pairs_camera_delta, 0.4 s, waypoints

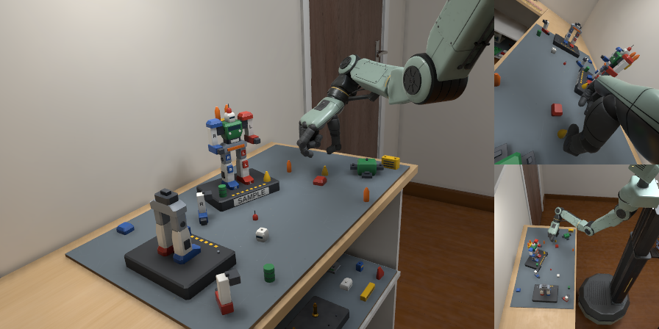R 205 -24 1136, 2 95 32, -90 16 -40, 29, tips 22 23 129, 22 89 130, 8 52 89, -13 48 80. Base. Camera 476, -8 -93 -36

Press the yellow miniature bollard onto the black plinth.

position x=+15 y=+20 z=+24 rotation rx=+0.7 ry=+0.8 rz=-0.2 grip=+1 thumb thumb_x=+0 thumb_y=+0 thumb_z=+0 index index_x=+0 index_y=+0 index_z=+0 middle middle_x=+0 middle_y=+0 middle_z=+0 ring ring_x=+0 ring_y=+0 ring_z=+0 | base forward=+0 left=+0 turn_left=+0.0
